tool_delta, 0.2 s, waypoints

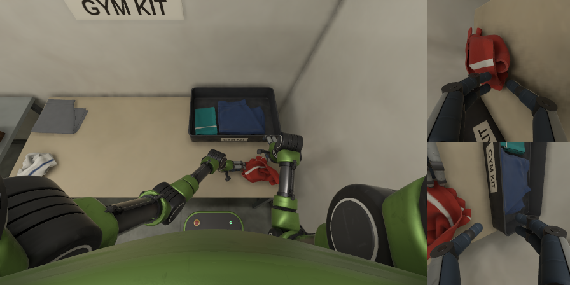R 262 817 379, -7 76 64, -1 -64 77, 55, tips 0 -37 146, 12 36 147, -12 35 147. L 154 988 318, 81 58 7, -57 82 -5, 26, tips 0 22 145, 12 -21 147, -12 -21 147. Base. Head 0 64. Camera 1028, 0 90 44, 100 0 0

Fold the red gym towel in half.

R500500500500500500501t500500500i500499500m500501500 L501488510500500500501t500500500i500500500m500500500 B500500500
